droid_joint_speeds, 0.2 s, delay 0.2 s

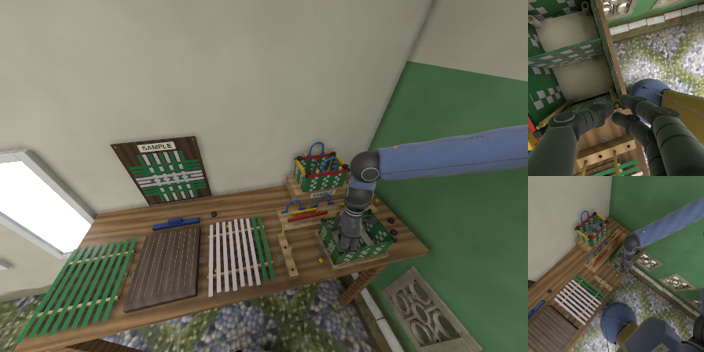R joints 107 51 -126 132 -71 -1 -8, 511 -301 164, -12 -5 -99, -99 10 11, 0, tips 0 -14 176, 15 13 179, -15 4 174. Torso joints 801. Base. Camera 141 -4 826, 76 3 -65, 4 -100 0

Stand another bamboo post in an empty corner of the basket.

[0.00, 0.00, 0.00, 0.00, 0.00, 0.00, 0.00, 0.88, 0.000, 0.010, -0.002, 0.000, 0.000, 0.000, 0.000, 0.011, 0.002, 0.000, 0.000, 0.000, 0.00]
